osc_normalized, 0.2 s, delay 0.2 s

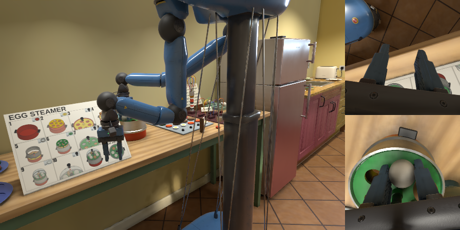R 466 277 129, -1 5 -100, 83 56 2, 37. L 121 514 82, 0 1 -100, 50 86 1, 41. Base. Camera -644 829 446, 75 -61 -25, -64 -76 -5

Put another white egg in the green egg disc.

[0.000, 0.000, 0.000, 0.000, 0.000, 0.000, -0.11, 0.000, 0.000, 0.000, 0.000, 0.000, 0.000, 0.12, 0.000, 0.000, 0.000]
